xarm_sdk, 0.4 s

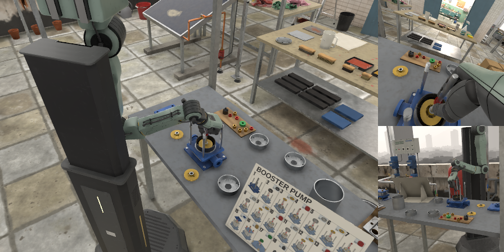R 304 -304 161, 17 20 -96, 66 -75 -4, 6, tips 19 38 149, 21 74 150, 9 53 82, -13 49 72. Base. Camera -666 -529 1049, 72 23 -65, 31 -95 0
arm.set_servo_cartesian([303.8, -304.4, 160.6, -177.5, -15.2, 40.6])
arm.set_gripper_position(45)
arm.move_thumb(19.4, 38.0, 148.6)
arm.move_index(21.0, 73.6, 150.4)
arm.move_middle(8.5, 52.8, 81.5)
arm.move_ring(-13.5, 49.4, 72.3)
base.move(0.0, 0.0, 0.0)

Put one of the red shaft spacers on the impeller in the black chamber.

arm.set_servo_cartesian([303.2, -304.7, 112.8, -177.9, -15.0, 40.5])
arm.set_gripper_position(0)
arm.move_thumb(19.9, 43.2, 147.7)
arm.move_index(22.2, 68.5, 149.7)
arm.move_middle(8.5, 52.8, 80.4)
arm.move_ring(-13.5, 50.4, 71.3)
